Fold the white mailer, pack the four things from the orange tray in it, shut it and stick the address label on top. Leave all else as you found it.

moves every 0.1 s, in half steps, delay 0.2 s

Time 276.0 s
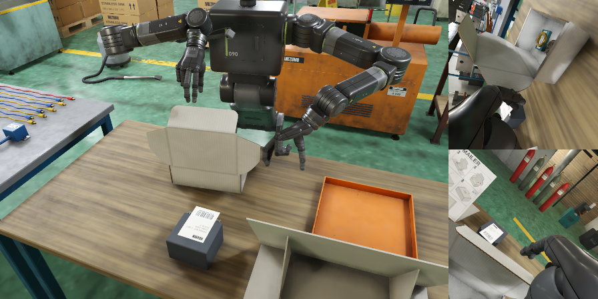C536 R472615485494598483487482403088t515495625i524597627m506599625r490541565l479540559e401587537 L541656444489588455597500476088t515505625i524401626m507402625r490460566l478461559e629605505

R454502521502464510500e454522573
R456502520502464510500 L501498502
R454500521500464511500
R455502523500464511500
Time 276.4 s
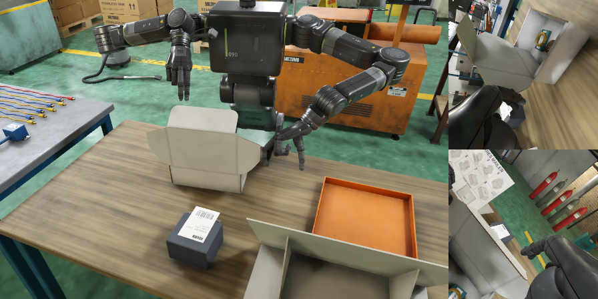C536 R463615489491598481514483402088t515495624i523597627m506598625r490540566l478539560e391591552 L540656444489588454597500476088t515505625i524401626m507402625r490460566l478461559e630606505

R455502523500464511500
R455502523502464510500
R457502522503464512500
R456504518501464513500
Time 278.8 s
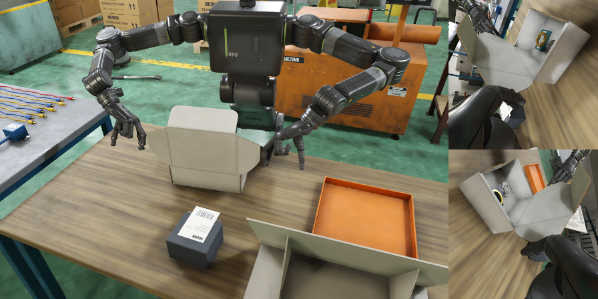C536 R414656476489588454597499476088t515495624i523597627m506598625r490540566l478539560e384605576 L540655444489588454597500476088t515505625i524401626m507402625r490460566l478461559e630606505

L504498498
R503496501 L504498500
hold
hold
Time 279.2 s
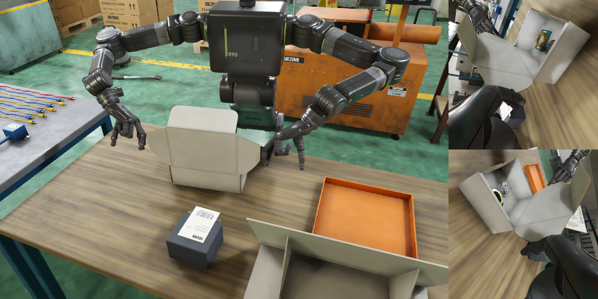C536 R414656475489588454597499476088t515495624i523597627m506598625r490540566l478539560e384605576 L541655444489588454597500476088t515505625i524401626m507402625r490460566l478461559e630606505

hold
R509498501 L491498506
R517498500 L484498509
R517498500 L483498507
R513498499 L489498505
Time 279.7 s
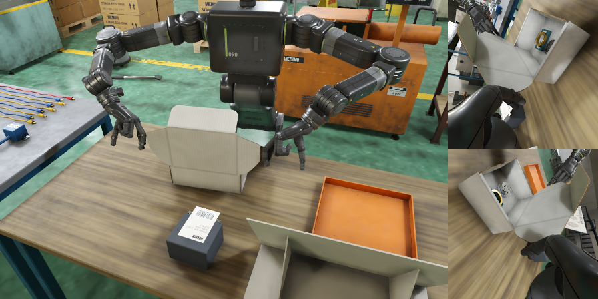C536 R416655475489588454597499476088t515495624i523597627m506598625r490540566l478539560e384605575 L540655445489588454597500476088t515505625i524401626m507402625r490460566l478461559e629606504

R512498504 L490498508m500497499
R514500507m500504499 L492500512
R513500510m501507499 L493500516m500493499
R511500511m501509499 L494500517m501491499
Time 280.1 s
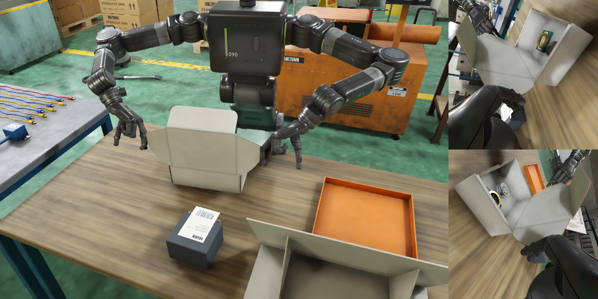C536 R418655476490588454597499476085t515495624i523597627m506592626r490540566l478539560e384605576 L538655445488588454597501477086t515505625i524401626m506407626r490460566l478461559e629606504

R513500512m501511499 L494498517m501490498
R514500514m501511498 L493498520m501489498
R516500517m501512498 L492500523m501488498
R519500520m501512498 L493500526m501488498
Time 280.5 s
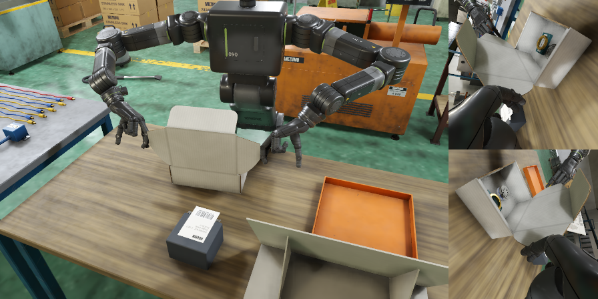C536 R418655478490588454597498476086t515495624i523597627m506594626r490540566l478539560e383605578 L539655448488588454597501477086t515505625i524401626m506406626r490460566l478461559e630606506

R522500521m501512498 L492500529m501487497
R524502523 L491500532
R524502521 L489500531
R525500520m500504499 L488500529m500496499
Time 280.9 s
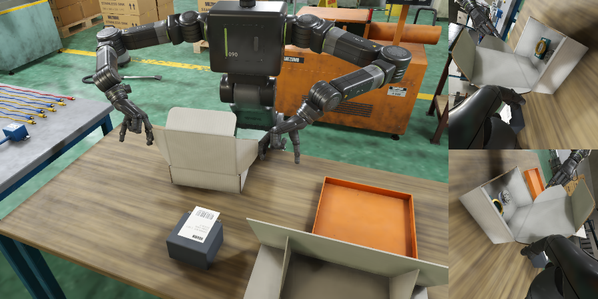C536 R421655482490588454597499476090t515495624i523597627m507602625r490540566l478539560e383604581 L538655453488588454597501476090t515505625i524401626m507398625r490460566l478461559e632606507

R527500519m500502499 L486500529m500499500
R531500518m500501500 L482498531m500500501
R535498512m499500500 L476498527m500502501e489498489
R536498505m499499500 L472498520e485496484
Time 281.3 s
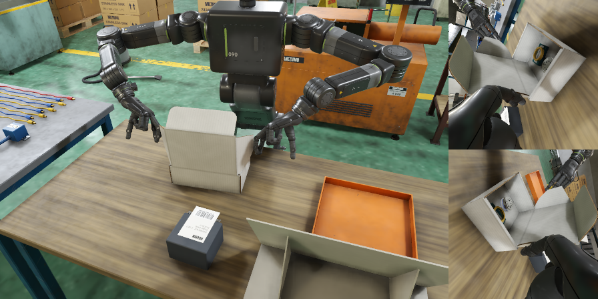C536 R426655486490588454597499476091t515495624i523597627m507604624r490540566l478539560e383603584 L535655459488588454597500476091t515505625i524401626m507396624r490460566l478461559e632606507

R537498496m499498500 L469498513m499502500
R535498490 L467500509m499502500
R531500485m500499500 L467500503
R528500484m500499500 L469500498m500501500
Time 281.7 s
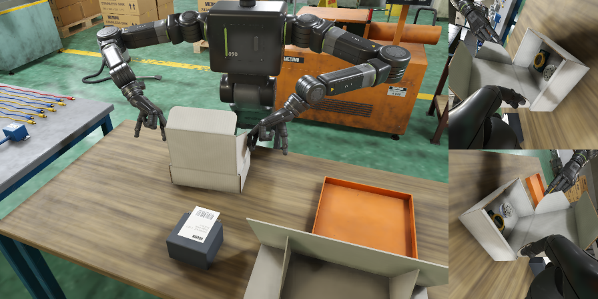C536 R434655487490588454597499476089t515495624i523597627m506601625r490540566l478539560e383604581 L529655463489588454597500476090t515505625i524401626m507399625r490460566l478461559e629606504

R517500489m500499501 L481498497
Rm500499501
hold
Lm499500500
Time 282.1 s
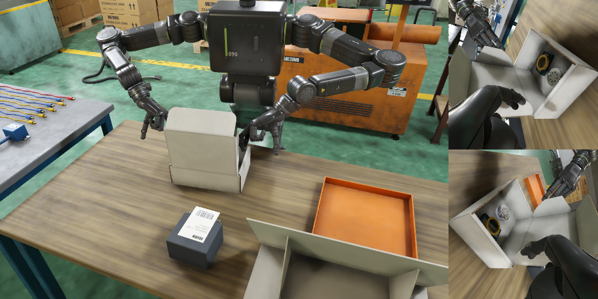C536 R438655484490588454597499476088t515495624i523598627m506599625r490540566l478539560e384605577 L524655463489588454597500476089t515505625i524401626m507401625r490460566l478461559e625607501

R496498502t500502500m500498500 L504500500t500498500i499502500m500502500
R479498506i500502499 L519500494t500496500m500503500
R460498512i500502499 L539498489t500490502i499504501m500506501r500500498l500500498
R448498515 L552498485t501484501i500508501m500508500r500500497l501500497
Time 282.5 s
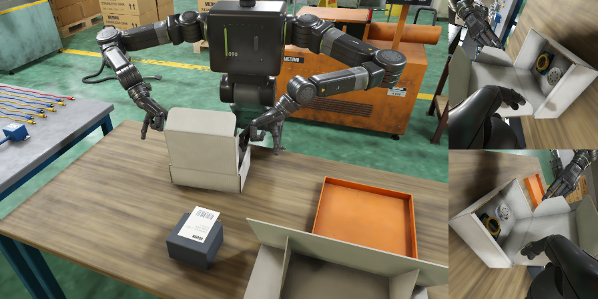C536 R436655484490588454597499476086t515496624i523597627m507597626r490540566l478539560e383605578 L525655462489588454597500476085t515503625i523403626m506403625r490460566l478461559e626607502

R441498513 L559498485t500503499i500499499m500498500r500500501l500500501
R434498512 L564498478m500494500r500500502l500500502
R432494508502500499500t500504500i500507498m500499499 L565494474503500501500m500494500
R466474496505502487500t500509501i500505499m500497500r500500498l501501498 L530474479512500508500
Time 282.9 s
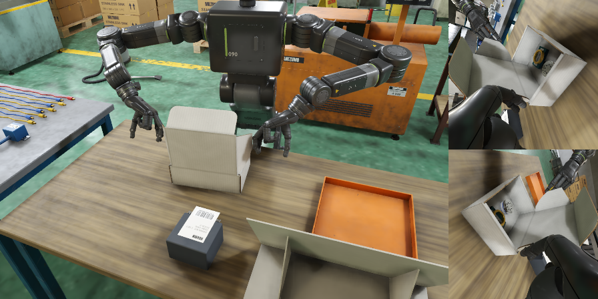C536 R424655487490588454597499476084t515497624i523595627m506597626r490540566l478539560e383603585 L537655459489588454597500476080t515499625i523405625m506404626r490460566l478461559e633605509

R507452484509502475500t500499500i501506498m500501500r500500501l501500500e500494478 L487452488519500516500
R527442476511502469500i501501499r500500501 L465442493525498520500
R531440475513502469500i500499499r500500501l500500501 L460440492527498524500m500501500e479496476
R533440476512500467500i500497500 L463440494527498524500
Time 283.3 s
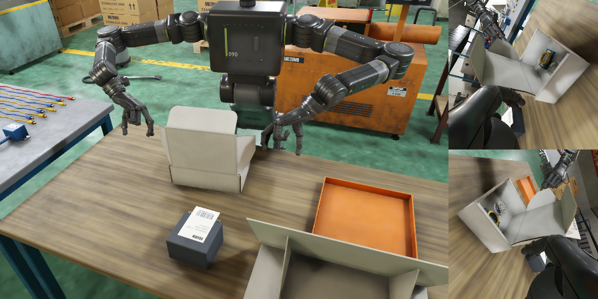C536 R422647485503591459596486475084t515499625i524600626m506596626r490540566l479539560e383602583 L538647456480592465597513478085t515503624i523403625m506402625r490460566l478460559e633604508

R531440476512500467500 L464440495526500522500
R530440477512502467500 L464442495526500522500
R531440476512502467500 L464442495527498524500
R532440478512502467500 L462442496527498524500
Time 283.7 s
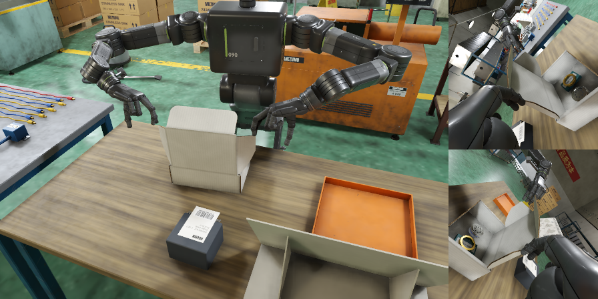C536 R430635480524592468590466472085t515497625i524597626m506597626r490540566l479539560e384603575 L529635455464592483593533483085t515503624i523403625m506403625r490460566l478460560e629604503

R532448478511502469500 L462448498526498522500
R535476479510502472500e508504471 L459476500523498519500
R539510484508500477500 L458508504519498516500
R535532490505500485500 L466532507511500511500e481522490
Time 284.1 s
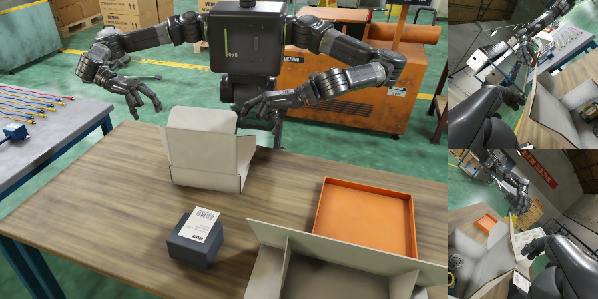C536 R437625475544586476580450467085t515497625i524597626m506597625r490540566l479539560e386604567 L520625455450587499587549492085t515503624i523403625m506403625r490460566l478460560e623606499

R526540496 L478540509504500505500
R525532498 L480532510
R529522497 L474522511
R535512495499504503500 L469512513498498501500
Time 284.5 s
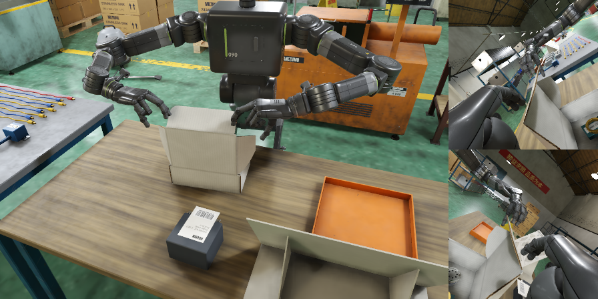C536 R444633474550584478576445466085t515497625i524597626m506597625r490540566l479539560e387608565 L514633456446584504584554495085t515503624i523403625m506403625r490460566l478460560e620611498

R537508496501506502500 L467506514500494500500
R538502498500510500500 L467502515499490498500
R536500498500512500500 L470498517499488498500
R535500501498514501500 L471500518500486500500
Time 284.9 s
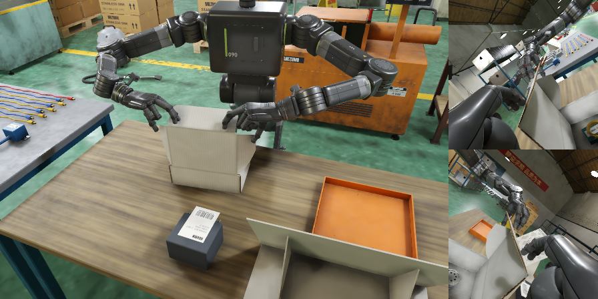C536 R451635472549584476575446462085t515497625i524597626m506597625r490540566l479539560e387609564 L506635458447584502584553498085t515503624i523403625m506403625r490460566l478460560e617611496

R532500500498514501500 L474502515500486500500
R528502499500512500500 L477502514498488501500
R522502502500510500500 L481502512498490501500t501498501e498480494
R517506504 L487506510t501497501e496488495
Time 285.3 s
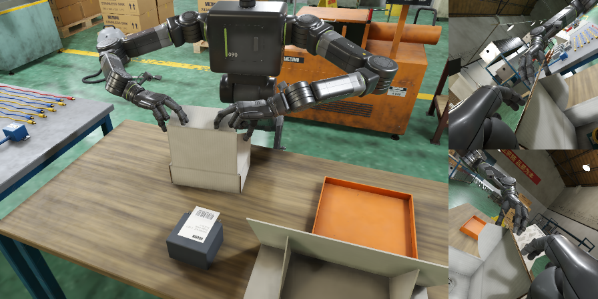C536 R457635472546584472572446455088t515495624i524597626m506597625r490540566l479539560e387608565 L501635461447585496585553506087t514506624i523403625m506403625r490460566l478460560e617608495

R512510508499498498500t501503501 L494508511501502502500e497504499
R509516518496490495500t501504501 L504514520500510506500t501495502
R508518531494482491500i500499500 L510518530500518511500t502494502
R509518537494478490500t500506501m500499500 L512518536501522513500t502494501i501501501
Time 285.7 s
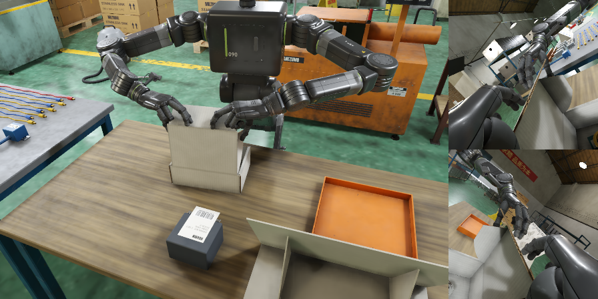C536 R460637473547583471571445456089t515494624i524598625m506597625r490540566l479539560e387610566 L499637464446584497584554505088t514506624i523402625m506403625r490460566l478460560e617609495

R509518537495476489500t500509501i500495501m500496500r500500498l500500498e504522509 L512518536501524513500t501498501i500504501
R509520537496474491500t500508501r500500497e504520505 L512520536500526511500t500496501i500507501m500503500r500500499l501500499
R508520536497472493500i500494501m500497500r500500497l501500497e506520498 L512520534501528508500t500494501i500507501m500504500r500500497l501500498
R510522535497470493500t500506501m500498500r500500497e510528494 L512522534501528508500l500500497
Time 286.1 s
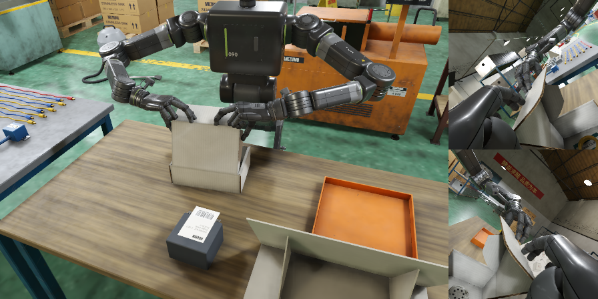C536 R461640481557579477573439470083t515498625i524598625m506594625r490540564l479539558e387614568 L501640471440579506579561492087t515505625i524403625m506404625r490460566l479460559e618619499

R508520529498472494500t500504501i500497501m500499500r500500497l501500498e513532490 L510520530501526508500t500493501r500500497
R506514519498482496500t500502500i500498500m500501500l500500498 L506514521502518504500m500501500l500500498
Ri500499500r500501499l500501499 L502504510501508502500r500499498l500499498
Rt500501500i500500499m500502500 Lr500499497l501499498
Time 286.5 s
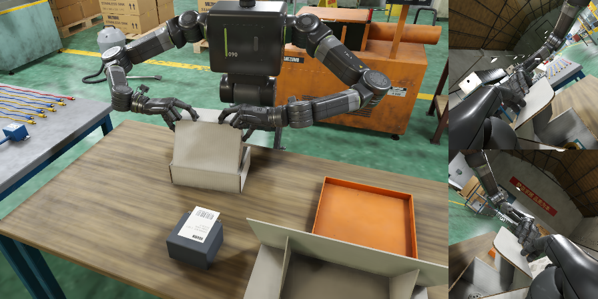C536 R463644487563576486575436484081t515498625i524596626m506593625r490540561l479539556e389620567 L503645477438577517574564479081t514503625i524406626m506407625r490460563l478460556e616624500

Rr500500501l500500501 Lt500496501i500502500l500499498
Rr500500502 Lt501497500i500501500m500499500r500499499
Ri500501500l500499502 Lt501498500m500498500l500501501
Rt501501500r500500502 L501500502t501499500i500500499r500500501
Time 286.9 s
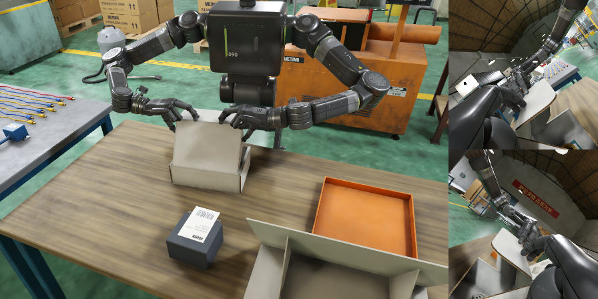C536 R463645488563576487575436485083t514497624i524596625m506595625r490541562l479540556e389620567 L503644478438577518574564479082t514504625i524407626m506407625r490459560l478459554e616624500

Lr500500502l501501502
R503498503t500499500m500502500r500500502l500500502 Lm500499500r500501502l501500502
Rr500500502 Lt501499501i500500501r500500502
Rm500502500l500500502 Lt501499500r500500502l500500502
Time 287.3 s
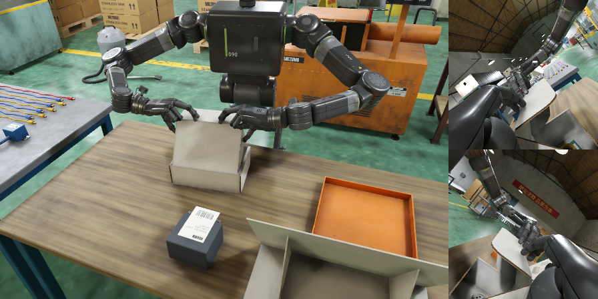C536 R463644488563576487575436485085t515496624i524597625m506595625r490541564l479539558e389620567 L503645478438577518574564479084t514505624i524406625m506406625r490459562l479460556e616624500

Rt501502501r500500501
Rt501503501 Lt500496501i500501500m500501500
Lt500492501i500503500m500502500r500500499l500500499
Rt501504501 Lt500493501r500500497l500500498
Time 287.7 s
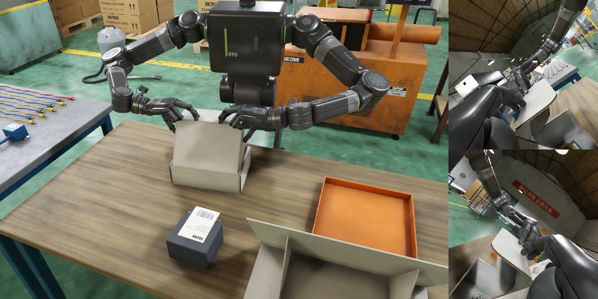C536 R463644488563576487575436485087t515495624i524597625m506597625r490541566l478539560e389620567 L503645478438577518574564479086t515507624i524406626m506405625r490459564l479460558e616624500

Li500502500
Lt501497501i500501500m500499500l500499498
Rt501504500 Ll500500499
R504502505500496500500 L502502506500504500500t500498500r500500501
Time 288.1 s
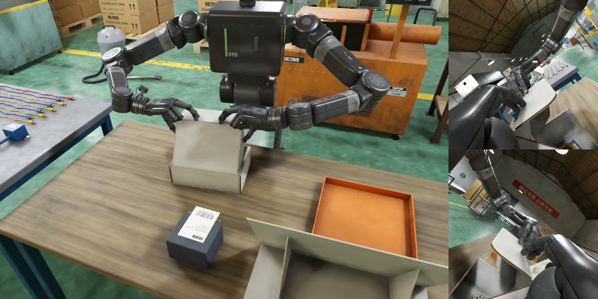C536 R463644488563576487575436485086t515496625i524597625m506597625r490541566l478539560e389620567 L503645477438577518574564479083t515505624i524407625m506407625r490459561l479460556e616624500

R508512519500486500500 L506512521500514500500t500498500i499500500m500499500l501500501
R509514522499482498500 L507514523500516500500r500500502l501500502
L503508514t501498501m500499500
R504500505t502504501 L500500506i501500500r500500502
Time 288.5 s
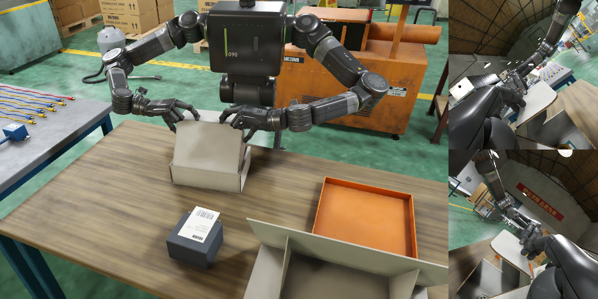C536 R463647490564576491576436490086t515496624i524597625m506597625r490541566l478539560e390621566 L504647480440577522572564473085t514506624i523406625m506405625r490459562l479460556e615626500

Ll500500501
R501498502500500500500 L501498502
Rt501504501
Rt501504501
hold
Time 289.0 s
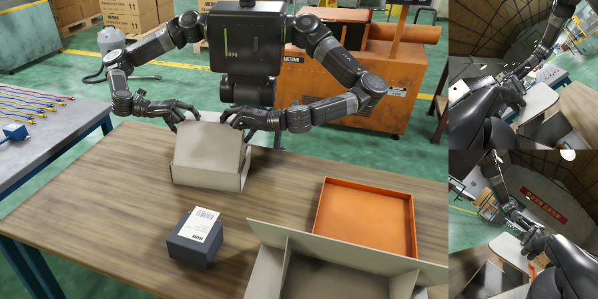C536 R463647491564576492576436491085t515497625i524597625m506597625r490541566l478539560e390621566 L504647480440577523572564473085t514506624i524406625m506405625r491459564l479461558e615626500

Ll500501501
R503498503 Lt501497500i500497500m500498500r499500502l500500502
R504500505500498500500 L501502508501502502500t501496500l500500502
R506504509500494500500 L503506514501506502500r500501501l500500501
R507514517500486500500 L504514520500514500500t501495500
R507524523501478502500 L505524524500522500500
R510530524502474504500 L503532524499526498500t501495501
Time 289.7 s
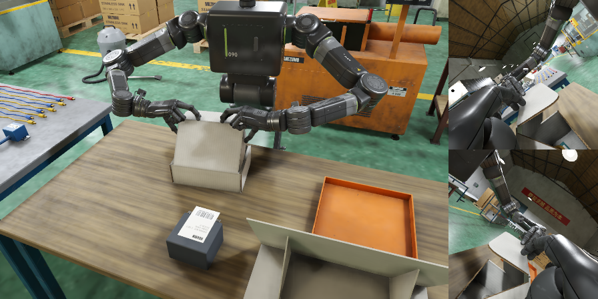C536 R464648493564577495577436495084t516497625i524597625m506597625r490541566l478539560e391622565 L505648483441577525570564469087t515505624i524403625m506403625r490460566l479461560e614627500

R508530520500474504500 L503530523498524496500
R506520515499482503500t500502500 L502520514497516497500
hold
R504500505 L502500504500502500500
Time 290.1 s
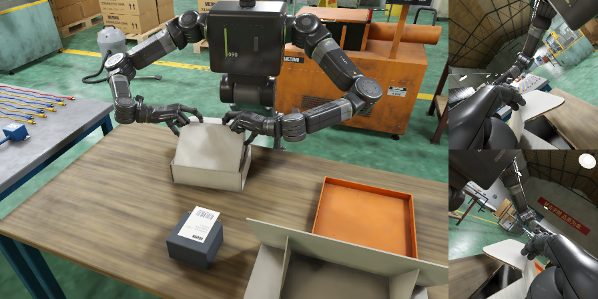C536 R465654497562578505578438508084t516498625i524597625m506597625r490541566l478539560e393624561 L506654487448578533566562458085t515504624i524403625m506403625r490460566l479461560e610629498

Rt499502500 Lt500496501
hold
R499496503t499501501i500502500m500502500
R473474509t499497501i500504500m500504500
R448448515500500500500i500504500
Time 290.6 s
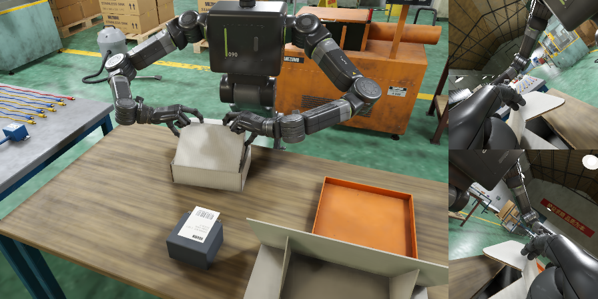C536 R465654497562579506578438508085t515497624i524597625m506597625r490541566l478539560e393624561 L506654487448579534566562457085t515504624i524403625m506403625r490460566l479461560e610629498

R451430513502506504500t500497500e476460527
R477428512505512507500e476454527 Lt499498500
R499450507507520512500
R513480505509526516500 Lt499499500
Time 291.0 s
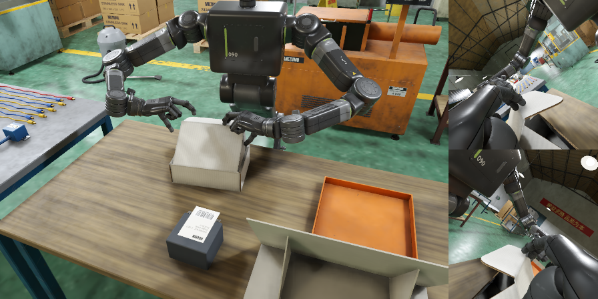C536 R456643499561579505579439505092t515494625i524601625m507601625r490541566l478539560e389617566 L506654487448578534566562457083t516502625i524403625m506403625r490460566l479461560e610629498

R517496506511530517500
R517498506512532519500 Lt499500500m500501500
R517498504510532520500
R519498503509532518500
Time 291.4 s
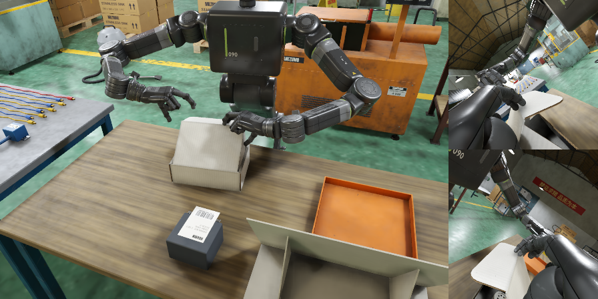C536 R458640500551586500585449485093t515493625i524601625m507601625r490541566l478539560e386611572 L506654487448578534566562457084t516502625i524403625m506402625r490460566l479461560e610629498

R519500505509532518500 Lt498500500m500501500
R519498505509532518500
R519498503510532520500 Lt498501500
R519498503510532520500
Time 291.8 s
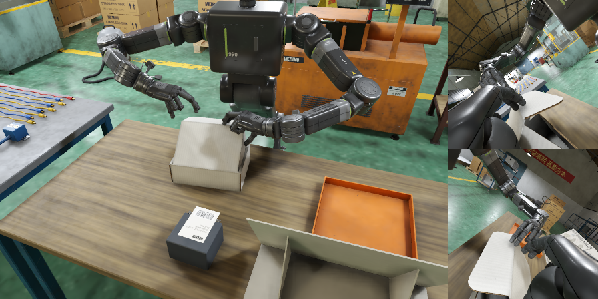C536 R461640500538592496585463462093t515493625i524601625m507601625r490541566l478539560e384606576 L506654487448578534566562457084t515502625i524403625m506403625r490460566l479461560e610629498

R519498503509532518500 Lm500501500
R519500503509532518500
R519500503512530519500 Lt500499500
R519500503512530519500
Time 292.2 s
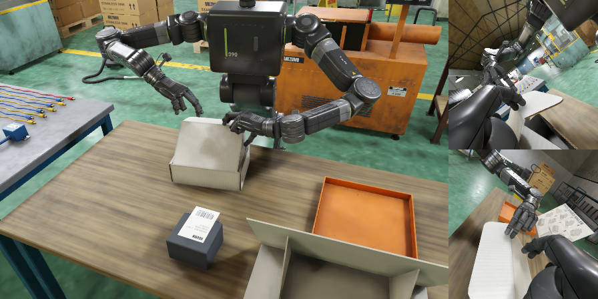C536 R464640501524597496578478441093t515493625i524601625m506601625r490541566l478539560e384602574 L506654487448578534566562457085t514503625i524403625m506403625r490460566l479461560e610629498

R519500503510532520500e509482458 Lt501500500
R519500503510532520500e514486449 L501498502m500502500
R520498501510532520500e515490442
R519500499509532518500
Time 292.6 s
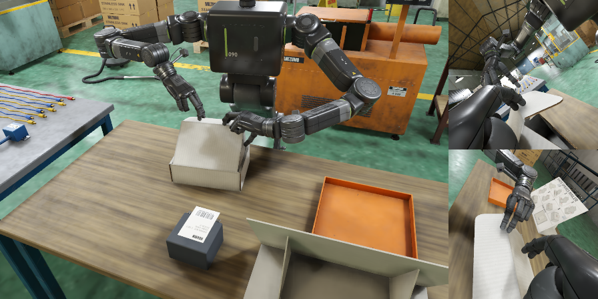C536 R468641502509600500564494424093t515493625i524601625m506601625r490541566l478539560e386600566 L506654487448578534566562457085t514503624i524403625m506403625r490460566l479461560e610629498

R521516489508526514500 L501500502
R521532478505518511500 L503496501m501501500
R516544485500508504500 L513478499
R507544501495502498500 L524454495e521472498
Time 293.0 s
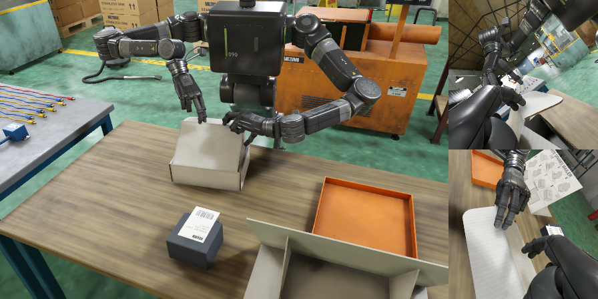C536 R471644500498600505548505412093t515493625i524601625m506601625r490541566l478539560e391600553 L506654487448578534566562457085t515504624i524403625m506403625r490460566l479461560e610629498

R502528510494500496500 L524448484497492493500
R499512509 L516458470493484483500m500499500
L506472461491478478500
Ri500498501 L499482455490476476500m499499500
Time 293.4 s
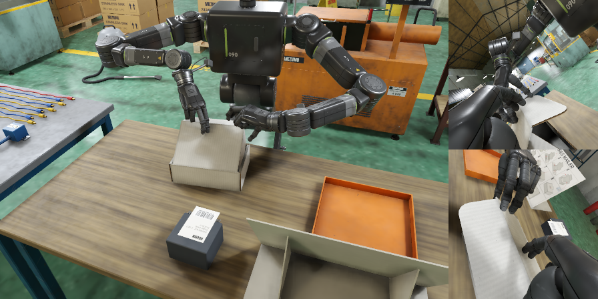C536 R473651499499600503545503411094t515493624i524602625m507601625r490541566l478539560e391604554 L510646483451582529571557460085t515504624i524403625m507404625r490460566l479461560e614622498

L496486454488474475500
L495486455488474475500
L492488454489474474500
L484494455489476474500
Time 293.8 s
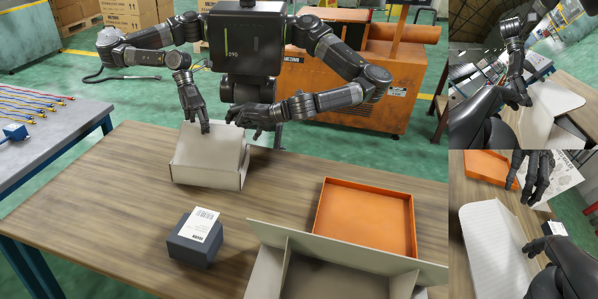C536 R473651499499600503545503411094t515492624i524602625m507601625r490541566l478539560e391604554 L511643474461591516585542469085t515504624i524403625m506403625r490460566l479461560e614614495

Ri500498501 L454510462491482473500e446464464
L421530472497490476500e413478456
R499500503i501497500 L402542477502496478500e389492456
L399546481502500480500e380498465
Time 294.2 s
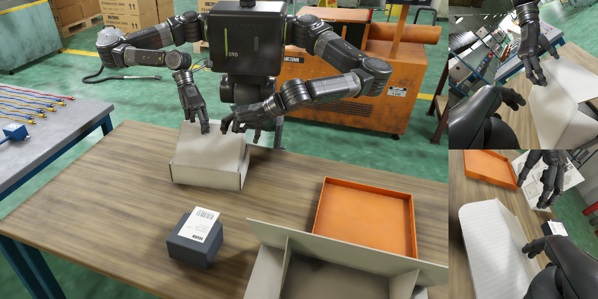C536 R473651499499600502545503411094t515492624i523602626m507601625r490541566l478539560e391604554 L505645465478597506595523481085t515504624i524403625m506403625r490460566l479461560e603607487

Rt500503501i500501500m500499500 L401546484502500480500e373500474
Rt500508502i499498501m500496500r500500498l501500498 L401546484501500482500e368502484
Rt500506501i499498501m500497500r500500497 L411552489502500484500
Rt500506501i500497501l501500497 L425558492501500487500
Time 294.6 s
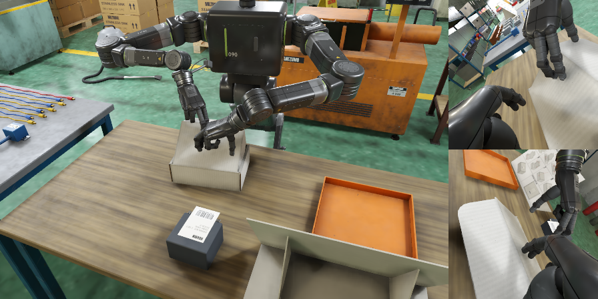C536 R473651499499600503545503411093t515493625i524603625m506600625r490541566l478539560e391604554 L484655460493599509598509482085t515504624i524403625m506403625r490460566l479461560e577607481

Rt500505501i500498501m500499500r500500497 L454564497501500491500
Rt500502500m499500500r500500497l500500498 L481568501
Rt499500500i500499500m500501500l500500498 L500570504
Rt499498499m500502500r499501498l500501498 L503566507
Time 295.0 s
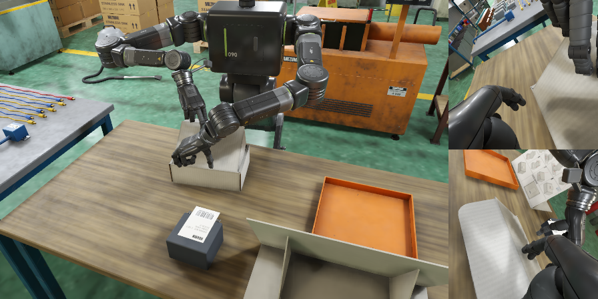C536 R472651499499600503545503411086t516498626i524602626m506597625r491540562l479539556e391604554 L471668458502599511598500482085t515503624i524403625m506403625r490460566l479461560e560612483

Rt499498499r499501500l500501500 L505542511
Rt500498499r500500501 L507514517e510504498
R500504500493500499500t500498500m500501500r500500502l500500502 L507498517
R500510500487500495500t500498500r500500502 L505498513
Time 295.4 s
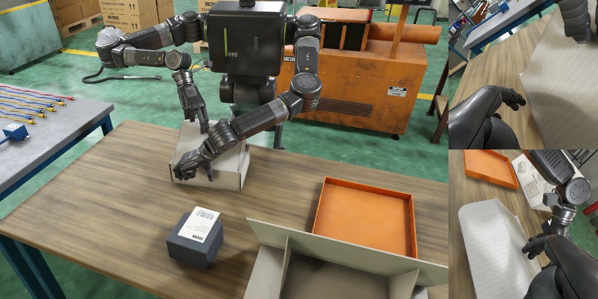C536 R472651499499600503545503411089t515497625i524602625m506599625r490541560l479540555e391604554 L471679459501599511598501482085t515503624i524403625m506403625r490460566l479461560e560617484

R499514498486500493500r500500502l500499502 L503498507
R498516496486500493500m500501500r500500502
R499516492487500495500
R499516492490498496500t499498500m500501500r500500502l500500502
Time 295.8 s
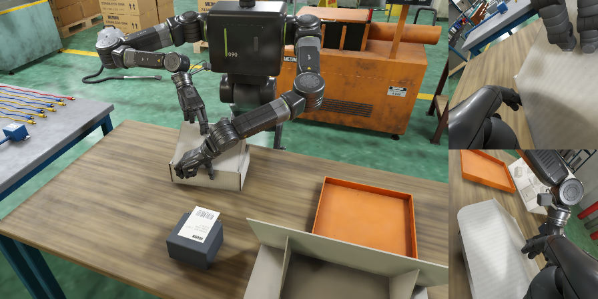C536 R472653498503600495545494411091t516494625i524601626m506600625r490541563l478539557e389607559 L472679461501599510598501482085t515503624i524403625m506403625r490460566l479461560e562617484

R497514488r500500502
R497514486496500500500
R498514484t497501500l501500501
R497516482500500500500t496502500r500499501
